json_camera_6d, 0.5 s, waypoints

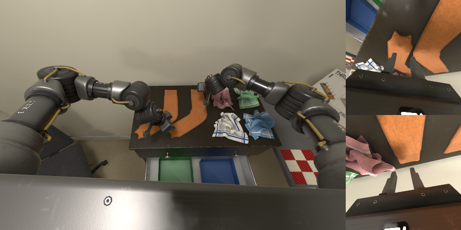R 186 -154 788, 0 -9 100, -100 0 0, 36. L -10 49 671, 39 27 88, -55 -70 46, 36. Base. Camera 1050, 0 -54 -84
{"right": {"position": [0.186, -0.154, 0.788], "rotation": [0.001, 0.996, 0.090, -1.000, 0.001, -0.004], "gripper": 0.036}, "left": {"position": [-0.010, 0.049, 0.671], "rotation": [-0.737, 0.664, 0.126, -0.552, -0.699, 0.455], "gripper": 0.036}, "base": [0.000, 0.000, 0.000]}

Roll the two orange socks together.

{"right": {"position": [0.165, -0.173, 0.831], "rotation": [-0.005, 0.996, 0.090, -1.000, -0.005, -0.001], "gripper": 0.036}, "left": {"position": [0.005, 0.064, 0.694], "rotation": [-0.736, 0.665, 0.128, -0.552, -0.699, 0.454], "gripper": 0.036}, "base": [0.000, 0.000, 0.000]}
